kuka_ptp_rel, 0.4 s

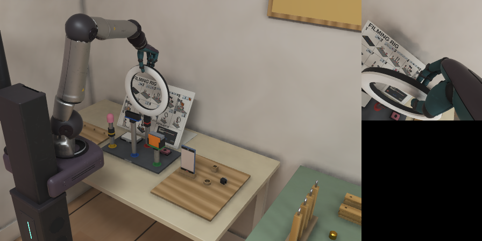R joints 41 14 54 95 -21 40 16, 570 52 1173, 1 0 -100, 100 7 1, 34, tips 15 22 124, 23 70 125, 6 70 126, -10 42 57, -22 40 52. Torso joints 703. Base. Camera -679 -1016 1781, 72 50 -47, 58 -81 2

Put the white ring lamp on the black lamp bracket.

PTP_REL {A1 0.06, A2 -0.19, A3 0.16, A4 -0.70, A5 0.39, A6 0.80, A7 -0.32}
GRIP(32.9)
SET_thumb({thumb_x -0.1, thumb_y 1.8, thumb_z -0.1})
SET_index({index_x -0.1, index_y -1.0, index_z -0.1})
SET_ring({ring_x -0.6, ring_y 0.1, ring_z 6.7})
SET_little({little_x -0.5, little_y 0.6, little_z 3.5})
